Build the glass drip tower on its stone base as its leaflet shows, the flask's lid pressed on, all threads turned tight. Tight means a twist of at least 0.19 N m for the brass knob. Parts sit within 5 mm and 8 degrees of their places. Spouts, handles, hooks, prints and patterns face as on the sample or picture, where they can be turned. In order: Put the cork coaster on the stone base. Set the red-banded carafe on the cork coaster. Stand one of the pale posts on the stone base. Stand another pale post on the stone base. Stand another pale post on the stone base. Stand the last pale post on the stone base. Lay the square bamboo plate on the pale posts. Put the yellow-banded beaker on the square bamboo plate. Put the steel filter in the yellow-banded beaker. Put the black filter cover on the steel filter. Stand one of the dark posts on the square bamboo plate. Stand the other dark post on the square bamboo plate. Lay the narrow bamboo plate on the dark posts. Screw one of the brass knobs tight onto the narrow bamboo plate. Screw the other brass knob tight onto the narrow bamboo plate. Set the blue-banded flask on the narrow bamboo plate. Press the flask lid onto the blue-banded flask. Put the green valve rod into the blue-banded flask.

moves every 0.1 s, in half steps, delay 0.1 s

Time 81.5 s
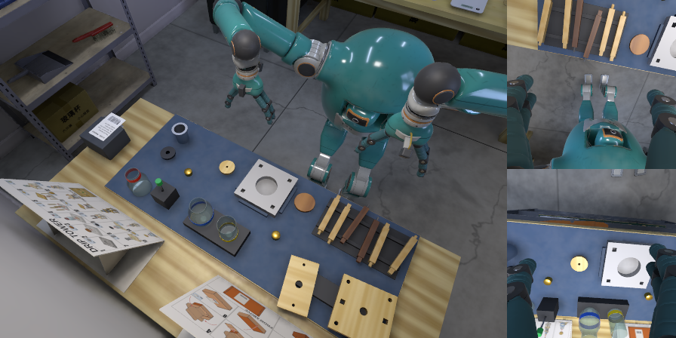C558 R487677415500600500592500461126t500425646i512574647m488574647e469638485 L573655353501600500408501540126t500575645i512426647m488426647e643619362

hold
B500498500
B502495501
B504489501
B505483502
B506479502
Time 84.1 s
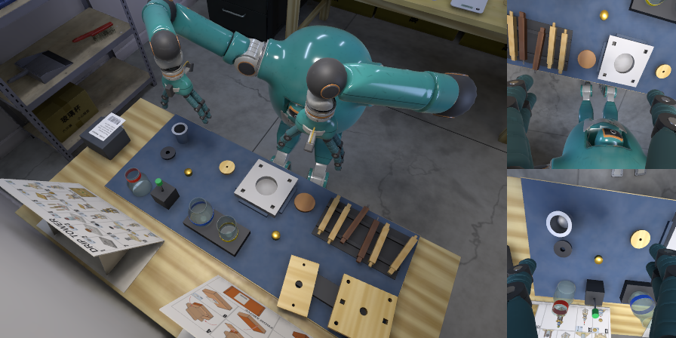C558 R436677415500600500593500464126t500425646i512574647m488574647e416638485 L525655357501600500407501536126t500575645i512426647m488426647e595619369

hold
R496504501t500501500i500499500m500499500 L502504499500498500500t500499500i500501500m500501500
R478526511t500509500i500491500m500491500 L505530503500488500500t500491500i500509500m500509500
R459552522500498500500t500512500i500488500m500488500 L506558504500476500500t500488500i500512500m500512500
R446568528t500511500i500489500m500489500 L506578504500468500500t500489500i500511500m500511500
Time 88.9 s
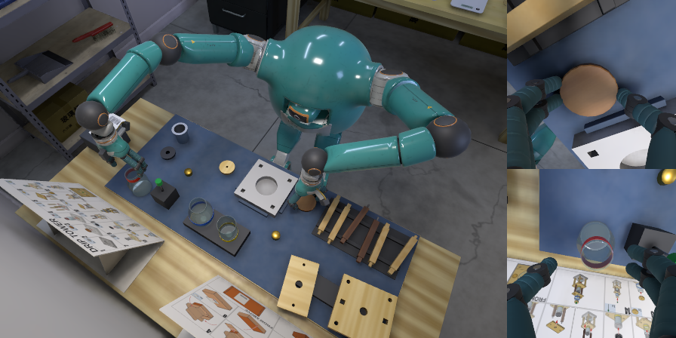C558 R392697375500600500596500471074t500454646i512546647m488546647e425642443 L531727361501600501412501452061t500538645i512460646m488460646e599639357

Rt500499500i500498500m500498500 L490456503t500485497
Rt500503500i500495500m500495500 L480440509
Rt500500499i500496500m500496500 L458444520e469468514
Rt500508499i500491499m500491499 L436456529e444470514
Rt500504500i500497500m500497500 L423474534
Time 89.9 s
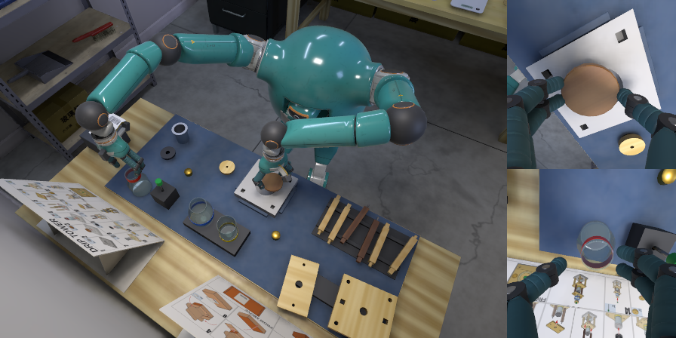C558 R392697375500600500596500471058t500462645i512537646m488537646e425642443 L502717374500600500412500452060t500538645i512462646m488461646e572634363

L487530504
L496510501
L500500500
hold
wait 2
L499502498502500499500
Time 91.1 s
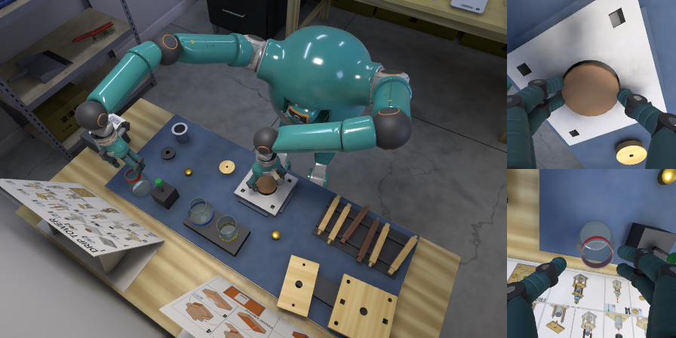C558 R392697375500600500596500471058t500462645i512537646m488537646e425642443 L500722374501600501412502452060t500538645i512462646m488461646e568637362

hold
hold
R507522496 Lt500479496i500517498m500517498
R512542492501500497500 Lt500478495i500518497m500518497
R506542494e493520498 Lt500477495m500519497
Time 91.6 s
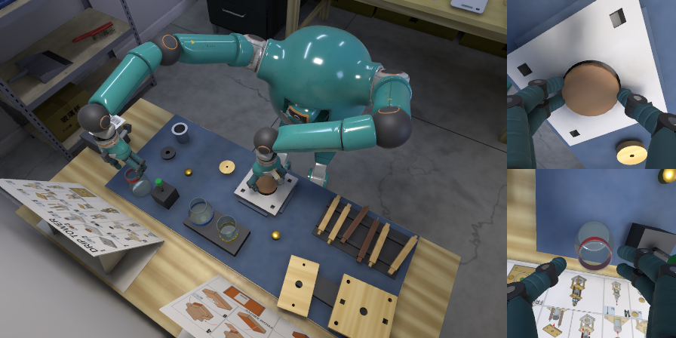C558 R394702374501600500596499471058t500462645i512537646m488537646e425644442 L500722374501600501412501452059t500538645i512462646m488462646e568637362

R501530497t500504500i500496500m500496500e489520504 Lt500482497i500514498m500514498
R500516500t500505500i500495500m500495500e494510506 Lt500494500i500505500m500505500
Rt500505500 Lt500501500i500499500m500499500
Rt500505500i500495500m500495500 Lt500502500i500498500m500498500
Rt500505500i500495500m500495500 Lt500503500i500496500m500496500
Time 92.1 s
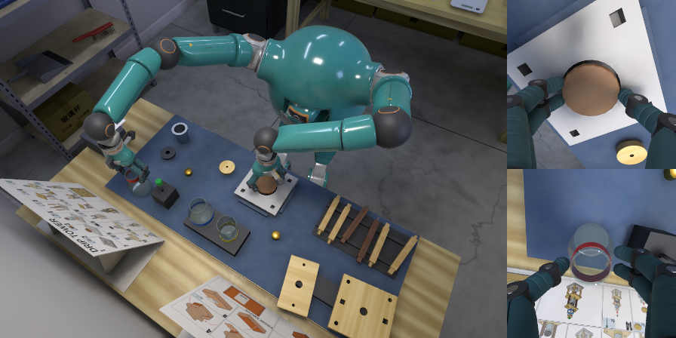C558 R394706374501600500596499471049t500467645i512533646m488533646e423646442 L500722374501600501412501452063t500540645i512460647m488460647e568637362

Rt500505500i500495500m500495500 Lt500504500i500496500m500496500
Rt500505500i500495500m500495500 Lt500506500i500493500m500494500
Rt500505500i500495500m500495500 Li500493500m500496500
Rt500500499i500495500m500501500 Lt500503500i500496500m500498500
Rt500508498i500495499m500495499 Li500499500
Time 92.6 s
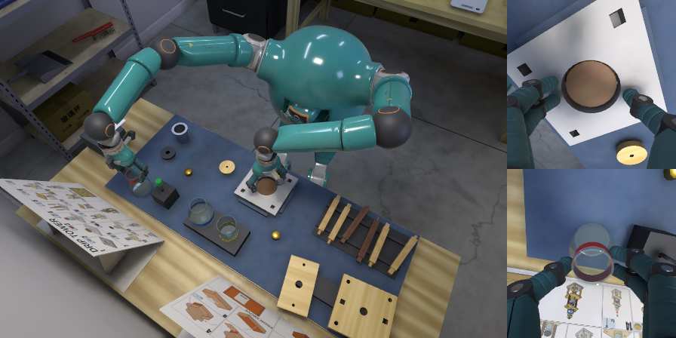C558 R394706374501600500596499471040t500471646i512528647m488528647e423646442 L500722374501600501412502452075t500546645i512453647m488455647e568637362

Rt500516495i500489497m500488497 Li500501500
Rt500520494i500487496m500486496
R500498500t500515495i500489497m500489497 L500498500
R500484500t500515496i500488497m500488497 L500486500i500501500
R501466504t500516495 L503470497500498500500
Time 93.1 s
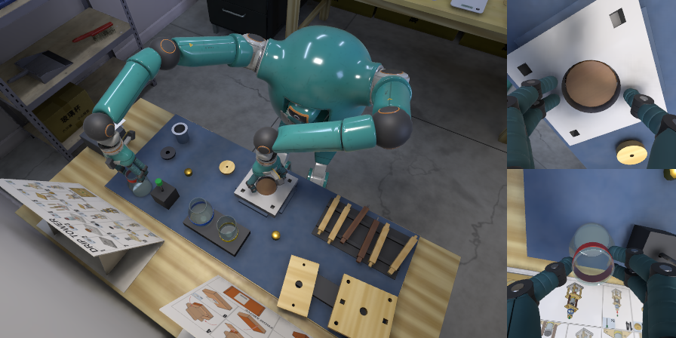C558 R394705374501600500596499471037t500473645i512527647m488527646e423646442 L500721374501600501412502452075t500546645i512454647m488455647e569637362

R511444520m500487497 L527456487499484503500
R520428536 L553452476496470506500
R532424553t500519494i500486496m500485496 L578464468496460506500
R539430567t500521493i500484495m500484496 L590480460496454506500t500496500i500504500m500504500e599472501
R541438575500500500500t500522492i500483495m500483495 L595490456496452508500t500488500i500512500m500512500e605478506
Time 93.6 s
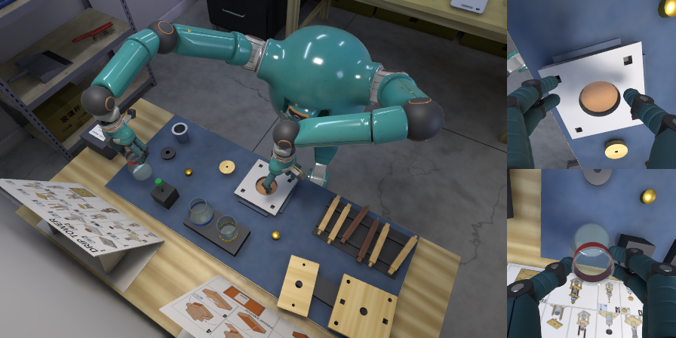C558 R400687385501600500596499471037t500473645i512527646m488527646e420638457 L515711367497600497430496429074t500546645i512455647m488455647e588629363

R542442577 L598494458496454508500i500512500m500512500
R544446576 L598498458496454508500t500488500i500512500m500512500e611512504
R546448577 L597500456496454508500t500488500i500512500m500512500e613526505
R545448580501500497500 L597500456497454509500t500488500i500512500m500512500
R542450577 L592498459499456509500t500495500i500504500m500504500
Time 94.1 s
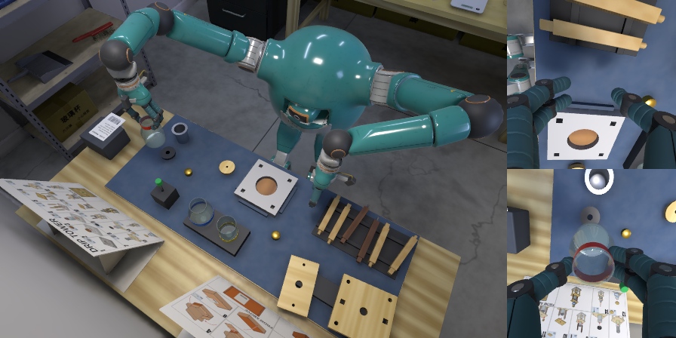C558 R412672407500600499596500472036t500474645i512527646m488527646e415640478 L542710355490599491469488406038t500528646i512472647m488473647e620632365

R533466555 L565498473500470506500t500494498i500505499m500505499e573532516
R521482531499500498500 L536500482499482503500t500497500i500503500m500503500e542526507
R513490519 L525502486500488500500t500494499i500505499m500505499
R511490520499500498500 L522500489501490502500t500488496i500509497m500510497
R513488521e501500516 L524498490499490503500t500499500i500501500m500502500
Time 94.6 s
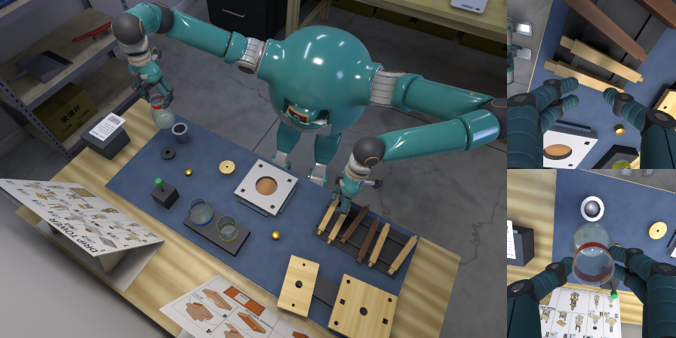C558 R418666417501600498596499472036t500474645i512527646m488527646e413644484 L554710349488599489488487401023t500519644i512479646m488480646e633638368

R515488520499500498500e504494520 L524500490499488503500t500493498i500506499m500506499
R514488518e504494520 L524500490499488503500t500505503i500498502m500497502
R513490519497500499500e502498520 L524500490501490502500t500504502
R514494518e501500516 L522500489501490502500
R516498516497500499500e499506517 L522500489499490504500
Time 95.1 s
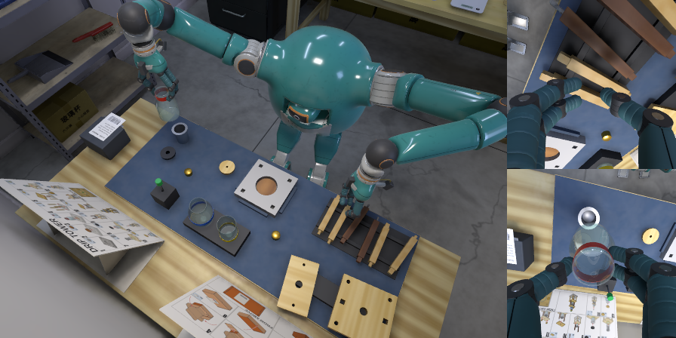C558 R422664423502600497596497471036t500474645i512527646m488527646e414644489 L560710347487598487499487401023t500520645i512480646m488480647e640640372

R515500514497500499500e499504517 L522500491499490504500
R516500516497498499500e502500520 L522500491501490502500
R516502516497498499500e509494527 L520500491501490502500
R516502516497500499500e518484534 L522500491501490502500
R514500517497500499500e523478537 L522498491499490503500
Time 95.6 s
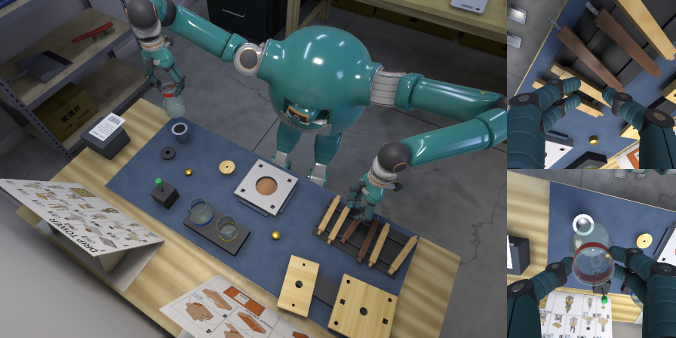C558 R426664427503600494596495472036t500474645i512527646m488527646e415642495 L567710344486598486509487401024t500521646i512480647m488480647e645643375

R514500517497500499500e522480535 L522498491499490503500
R518504515496500499500e521486533 L522500491501488504500
R533528504492500496500e523488539 L548500478501478508500
R554556491487500494500 L579500464501464510500
R569558473487500494500 L596500458502456514500
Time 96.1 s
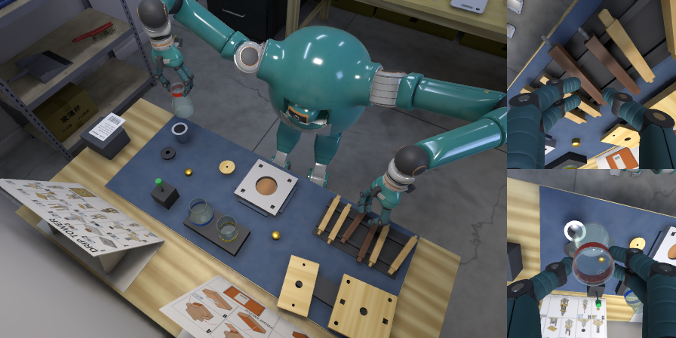C558 R434671429506599488596491472036t500474645i512527646m488527646e422638506 L578709338483597483529488405024t500521646i512480647m488480647e655648383

R576548456488500496500 L598502458502456514500
R565534454 L581504463502462512500
R552522460 L562506471501470510500
R543514465499500498500 L551506477501476508500
R543514463e443592371 L549508478501478508500
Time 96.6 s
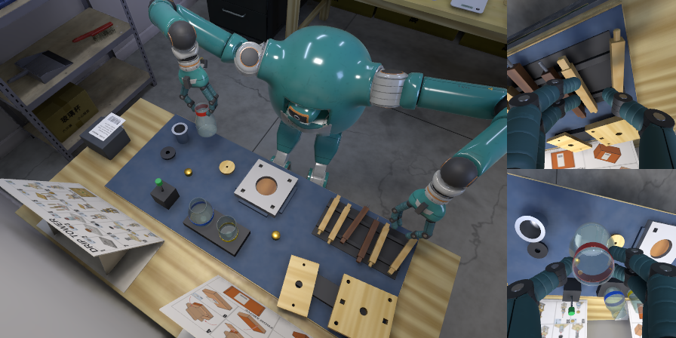C558 R451680418507598483595488473036t500474645i512527646m488527646e410650488 L599710329478595478559495420024t500521646i512480647m488480647e665656395

R552514453502500499500e467570359 L546520479502476508500
R564512445507500502500e492536353 L542532480502476508500
R573516440509500503500e515504360 L529526486502482506500
R578518435512500504500e534486365 L513512496
R579518432512500504500e546472378
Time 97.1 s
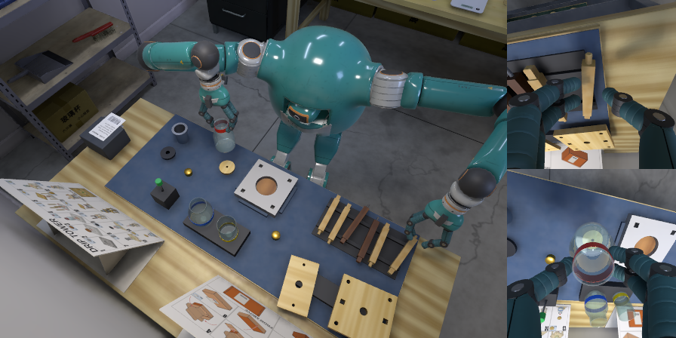C558 R468684403505599489596492472036t500474645i512527646m488527646e410658448 L608716325477594476572500431024t500521646i512480647m488480647e667658398

R579520432512498504500e555466392 L500500500498500501500e503510503
R579520432512500504500e563466402
R579520432509500503500e567474409
R577522433505500503500e569490414
R575528433503500501500e567508421
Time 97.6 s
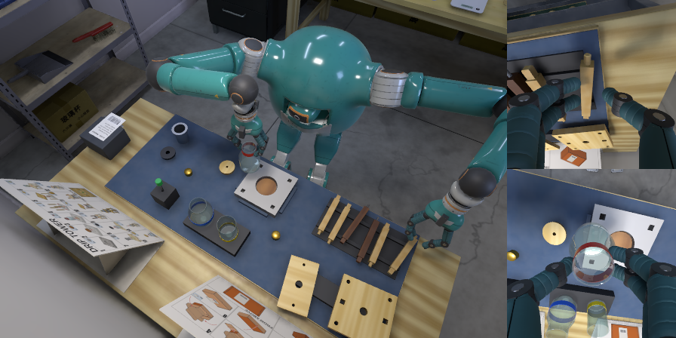C558 R489690384500600500596500472036t500474645i512527646m488527646e427651421 L608716325476594475572500431024t500521646i512480647m488480647e667659399

R564536445e557516437
R548542459t500521493i500482494e536518461
R527536479
R508518493
hold
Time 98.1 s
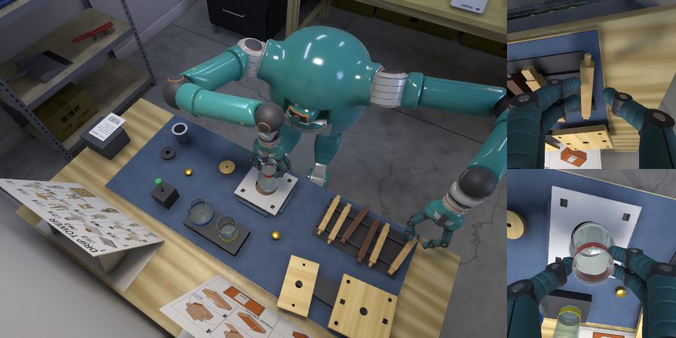C558 R500699375500600501596500471036t500473645i512526646m488527646e437655411 L608716325476594475572500431024t500521646i512480647m488480647e667659399

hold
R498498501
R492498501
R486498502499500498500
R490500503
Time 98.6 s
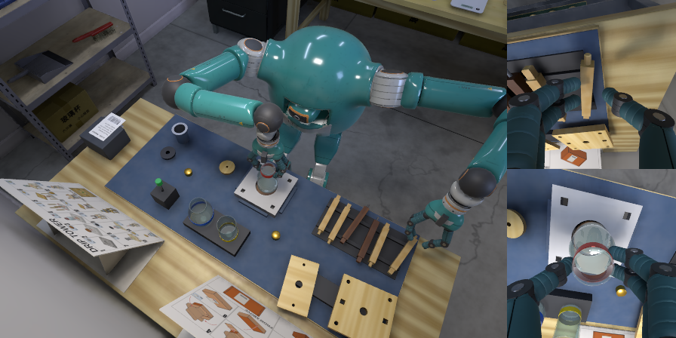C558 R499698375501600500596499471036t500473645i512526646m488527646e435655412 L608716325476594475572500431024t500521646i512480647m488480647e668659399

hold
hold
R501504497
R501506497
R500510500
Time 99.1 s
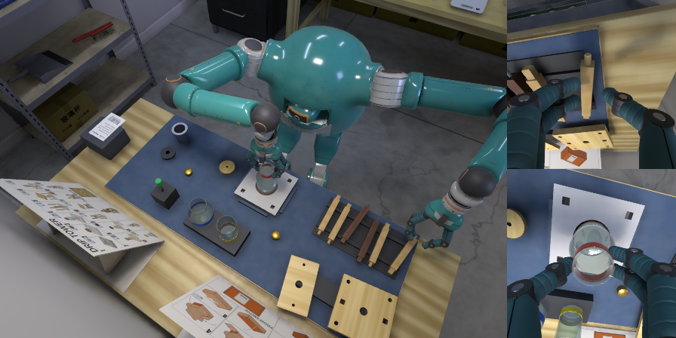C558 R499699375501600500596499472036t500473645i512526646m488527646e435656412 L608716325476594475572500431024t500521646i512480647m488480647e668659399

R500514500
R500516500
R500512500
R500506500
hold
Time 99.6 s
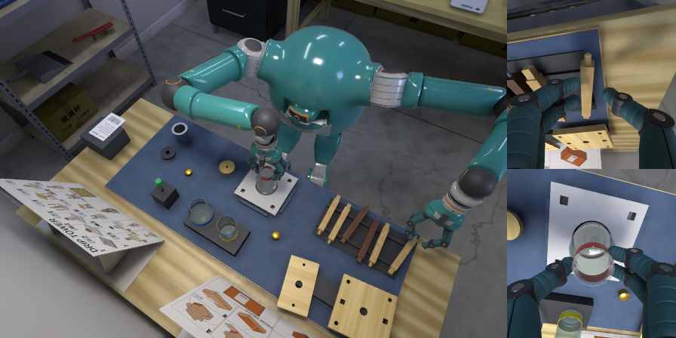C558 R499702375501600500596499471036t500473645i512526646m488527646e435657412 L608716325476594475572500431024t500521646i512480647m488480647e668659399

hold
Rt500528489i500477492m500477493 L494524502502500499500
Rt500530487i500475491m500476492 L489544506
L494544506
Rt500523492i500481494m500481495 L499530503t500496500i500504500m500504500
Rt500508498i500493499m500494499 L500516500t500495500i500505500m500505500
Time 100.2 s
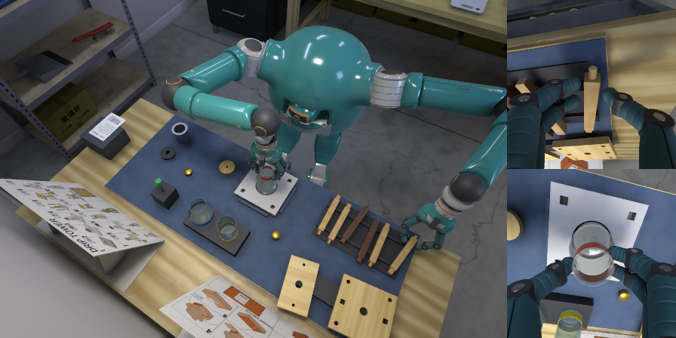C558 R499702375501600500596499471036t500474645i512526646m488527646e435657412 L607724326477594476572500431024t500521646i512480647m488480647e667659398

Rt500499500i500501500m500501500 Lt500495500i500505500m500505500
Rt500498500i500502500m500502500 Lt500495500i500505500m500505500
Rt500497500i500503500m500503500 Lt500499500i500505500m500505500
Rt500496500i500504500m500504500 Lt500494498i500504499m500505499
Rt500492500i500507500m500507500 Lt500483492i500513494m500513494
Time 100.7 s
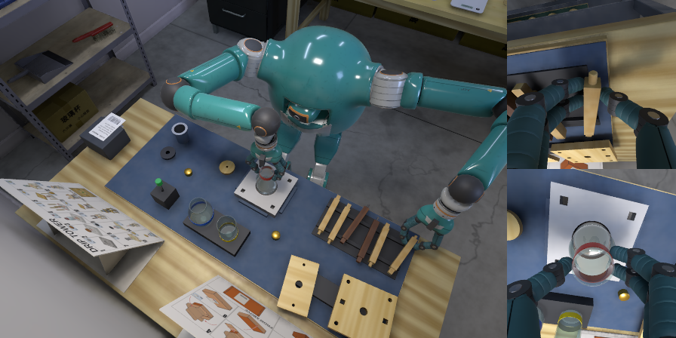C558 R499702375501600500596499471043t500470645i512530646m488530647e435657412 L607725326477594476572500431015t500517646i512485647m488485647e667659397

Rt500494500m500505500 Lt500472485i500520490m500520490
Ri500504500 Lt500469482i500523488m500523488
Lm500523489
R500498500 L500498500
R500484500 L500484500i500523489
